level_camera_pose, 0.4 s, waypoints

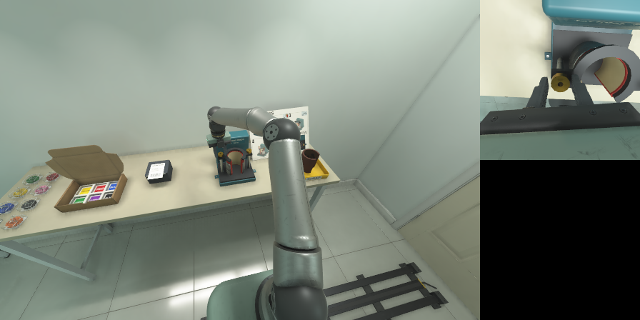R -104 566 653, 0 100 1, 94 0 34, 38. Base. Head -11 43. Camera 743, 0 68 73, 100 0 0
R474641413500600501594500534038 B500500500 E500500

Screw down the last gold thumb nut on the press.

R474642413500600501594500533000
